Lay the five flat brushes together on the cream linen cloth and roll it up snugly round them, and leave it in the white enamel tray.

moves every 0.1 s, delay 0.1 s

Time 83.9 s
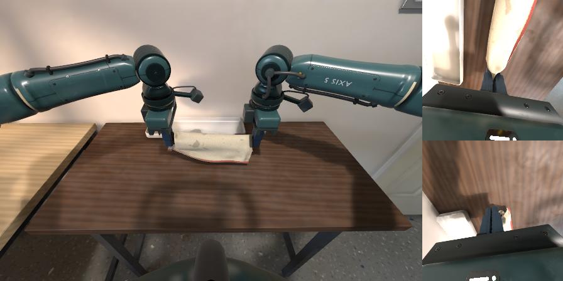C541 R530584346500600508499508400001e592533302 L470585346500600509499509400004e407536302 E500541

R489494540506500500500 L490494539505499500500
R489494540505499501500 L490494539506500500500e509494504
R489494540505499501500 L489495538506500500500
R489495540505499500500 L489494538505499500500
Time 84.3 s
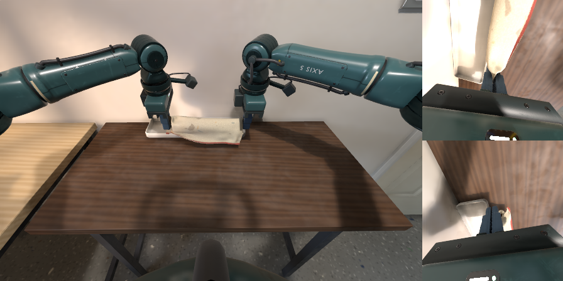C541 R526582363500599515500515401001e581532306 L466582363500599517499517401004e411535304 E500541

R490495538505500500500 L490495536504499500500
R492496530505500500500 L493496529504500500500
R495497520 L495497519503500500500
R497498510 L497499509
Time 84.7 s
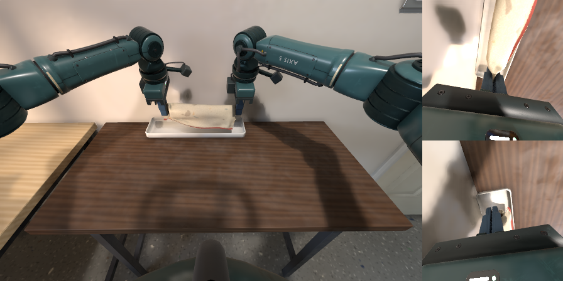C541 R523580377500598521500521402001e571532309 L462581376500598522500522402004e416535306 E500541

R499499503501500500500
R500500500 L501500500501500500500
hold
hold
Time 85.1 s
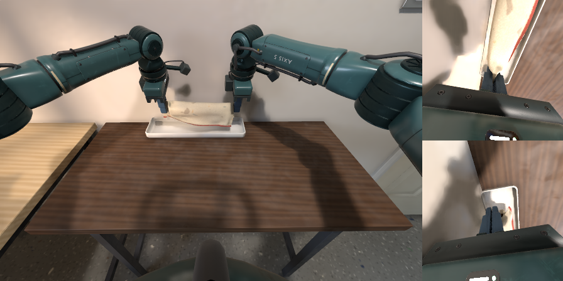C541 R522580379500598522500522402001e570532309 L462581378500597523500523403004e416535306 E500541

hold
hold
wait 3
R500507501501500500500 L500506501501500500500
R500515501502500500500 L500514501
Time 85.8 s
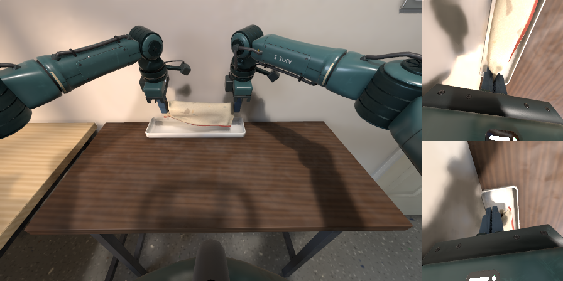C541 R522581379500597522500522403001e570533309 L462581378500597524500524403004e416535306 E500541

R500523501 L500521501501500500500
R500526500 L500524501
R500525498498500501500 L499523498498500500500
R500521496495500500500 L500520495495500500500
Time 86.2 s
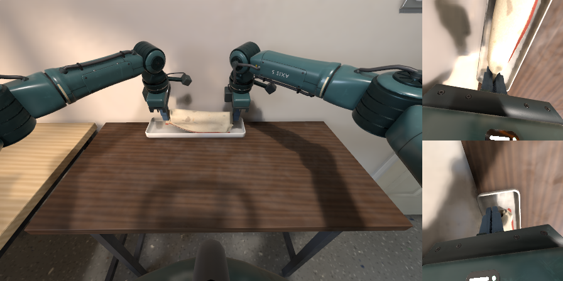C541 R522591379500597522500522403001e571538310 L462591378500597523500523403004e415540306 E500541

R500516493492500500500 L500516494493500500500
R500512492491500500500 L500513493491500500500
R500509493492500500500 L501510493491500500500
R499507494493500500500 L501506494493500500500
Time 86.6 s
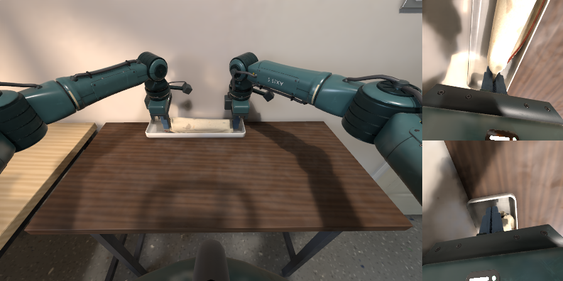C541 R522597376500599511500511401001e568541310 L462597375500599511500511401004e419543308 E500541

R500503497495500500500 L500503496496500500500
R500501499
hold
hold
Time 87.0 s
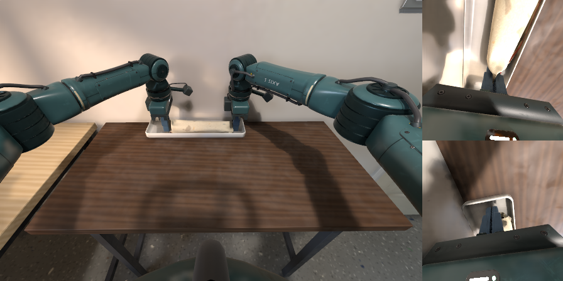C541 R522598375500600506500506400001e566541311 L462597374500600508500508400004e420543308 E500541

hold
R500500500
hold
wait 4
R500500500500500500530 L500500500500500500528
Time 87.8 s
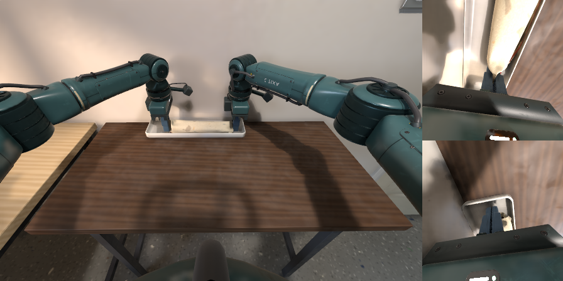C541 R522598375500600506500506400001e566541311 L462597374500600508500508400004e420543308 E500541

hold
hold
hold
hold
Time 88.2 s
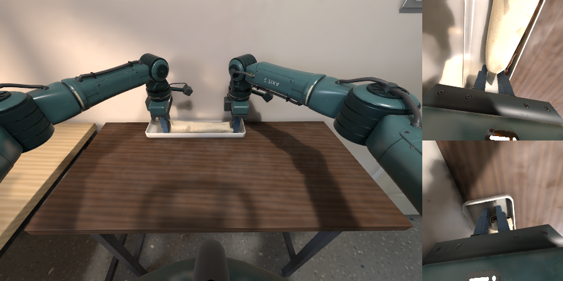C541 R522598375500600506500506400026e566541311 L462597374500600508500508400031e420543308 E500541

hold
hold
R502497500 L498497500e499495501
R505493500 L495492501
R507485499 L493485500
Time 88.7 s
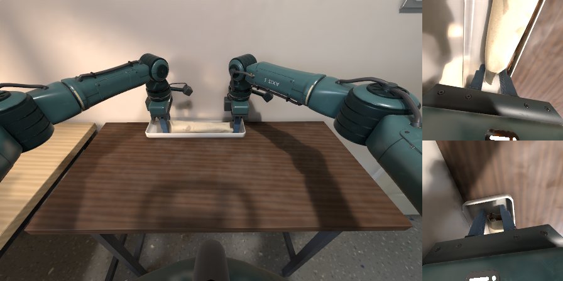C541 R523597375500600506500506400031e567541310 L461597374500600508500508400032e419542308 E500541

R507478498500500500540 L493478498499500500540
R507469493500500500540 L492469493499500500540
R509461486499500500540 L491461486499500500540
R510459476498500500540 L489460476498499500540
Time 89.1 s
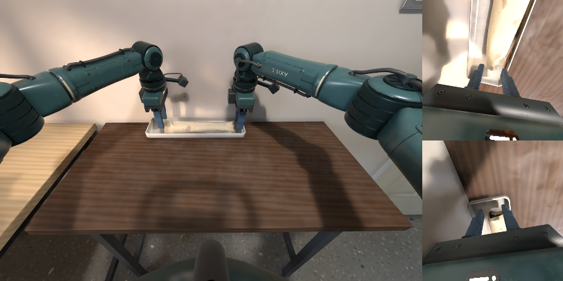C541 R526586373500600506500506400048e572535309 L458586372500600507500507400047e415537306 E500541

R511463467497500500537 L488464467497500500539e474481486
R512469463496500500500 L487469463496500500500
R512471463496500500500 L487471463496500500500
R509476469496500500500 L489476469497500500500
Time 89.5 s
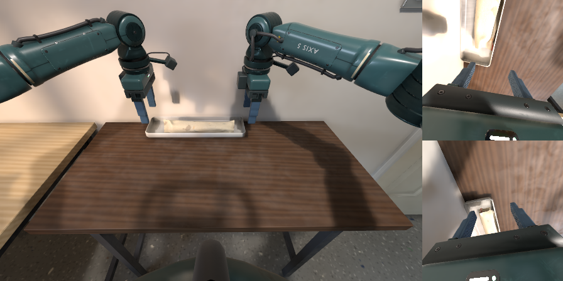C541 R530571360500600503500503400084e584528305 L453571359500600503500503400083e404530300 E500541

R506483477 L492484478498500500500
R503491488 L496492488498500500500
hold
hold
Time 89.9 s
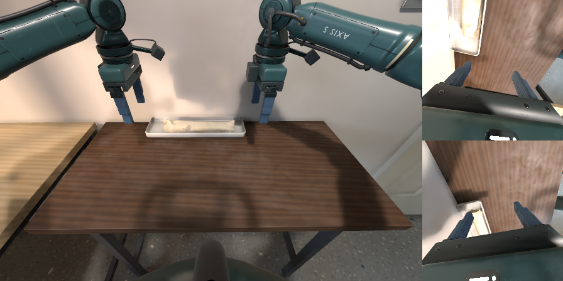C541 R533564351500600500500500400090e588526303 L450565351500600501500501400090e400528297 E500541

R500501500
hold
hold
hold
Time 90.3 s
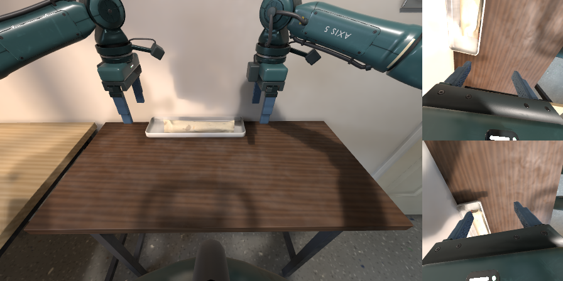C541 R533565351500600500500500400090e588526303 L450565351500600501500501400090e400528298 E500541

hold
hold
hold
hold
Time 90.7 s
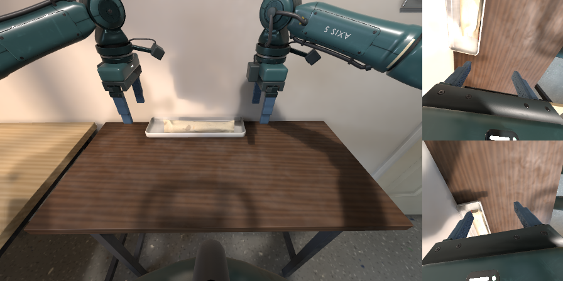C541 R533565351500600500500500400090e588526303 L450565351500600501500501400090e400528298 E500541

hold
hold
hold
hold
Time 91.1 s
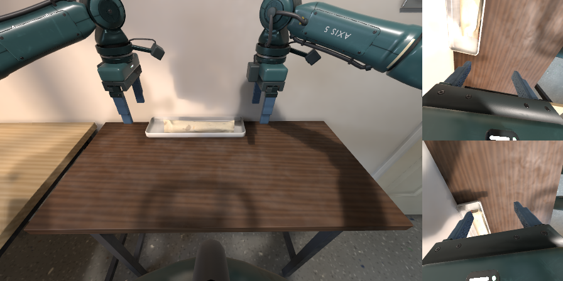C541 R533565351500600500500500400090e588526303 L450565351500600501500501400090e400528298 E500541

done
